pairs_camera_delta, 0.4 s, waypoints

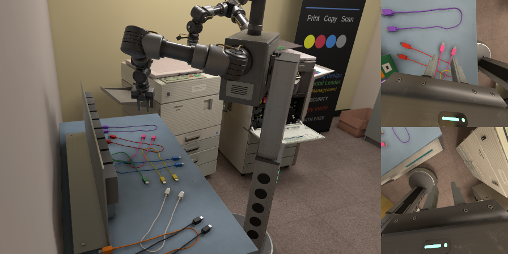R -7 -397 1869, -15 90 41, -13 -43 90, 32. L -243 -96 1586, -5 76 65, 100 7 0, 32. Base. Camera 789, 6 -90 -43

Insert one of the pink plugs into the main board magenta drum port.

R: position x=-3 y=+1 z=-3 rotation rx=+0.1 ry=+0.0 rz=-0.1 | L: position x=-1 y=+1 z=-2 rotation rx=+0.1 ry=+0.0 rz=+0.0 | base forward=+0 left=+0 turn_left=-1.0
